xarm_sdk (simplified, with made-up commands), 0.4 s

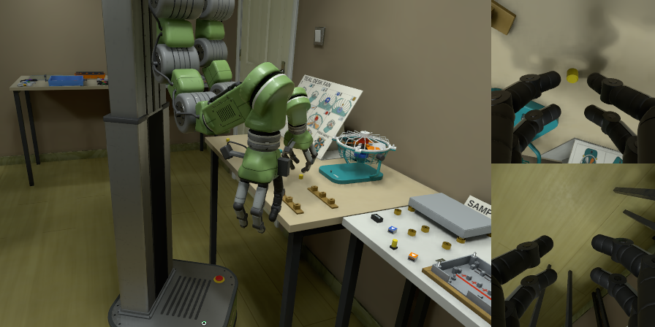R 353 -520 154, 0 0 -100, 34 94 0, 35, tips 19 -26 146, 18 25 147, -18 25 147, -18 -25 146. L 434 60 59, 14 34 -93, -92 39 0, 24, tips 18 20 146, 18 -20 147, -18 -20 146, -18 20 146. Base. Camera 409 -1166 516, -13 93 -36, 99 15 5
right.set_servo_cartesian([352.5, -519.7, 154.1, 179.8, 0.1, 159.9])
right.set_gripper_position(237)
right.move_thumb(18.9, -25.7, 146.1)
right.move_index(18.4, 25.4, 146.7)
right.move_middle(-18.4, 25.2, 146.5)
right.move_ring(-18.4, -24.9, 146.3)
left.set_servo_cartesian([433.5, 59.8, 58.6, 179.8, 21.9, -113.0])
left.set_gripper_position(162)
left.move_thumb(18.2, 20.4, 146.4)
left.move_index(18.4, -19.7, 146.8)
left.move_middle(-18.4, -19.9, 146.4)
left.move_ring(-18.4, 19.9, 146.3)
base.move(0.0, 0.0, 0.0)

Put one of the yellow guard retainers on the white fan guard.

right.set_servo_cartesian([352.3, -519.7, 154.1, 179.8, 0.1, 159.9])
right.move_thumb(18.9, -25.9, 146.1)
right.move_index(18.4, 25.8, 146.8)
right.move_middle(-18.4, 25.5, 146.6)
right.move_ring(-18.4, -25.2, 146.4)
left.set_servo_cartesian([439.5, 74.0, 47.3, 180.0, 21.7, -112.9])
left.set_gripper_position(136)
left.move_thumb(18.2, 17.3, 145.9)
left.move_index(18.4, -15.7, 145.8)
left.move_middle(-18.4, -16.9, 145.9)
left.move_ring(-18.4, 16.9, 145.8)
